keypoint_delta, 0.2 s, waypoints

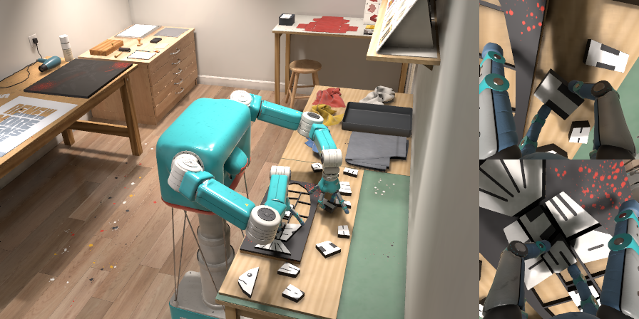R 104 1159 1346, -2 100 -9, 5 9 99, 38, tips 0 -25 123, 91 0 113, 0 27 124, -87 0 115. L 305 1149 1453, 0 100 1, 74 0 67, 38, tips 0 26 123, 88 0 115, 0 -26 123, -92 0 113. Base. Camera 1212, -2 54 84, 100 4 0

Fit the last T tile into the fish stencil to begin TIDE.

R500494500501500493502501506t500496500i500500500m500504499r500500500 L481484500495501482505501519t500497499i500500500m500505499r499500500 B500500500
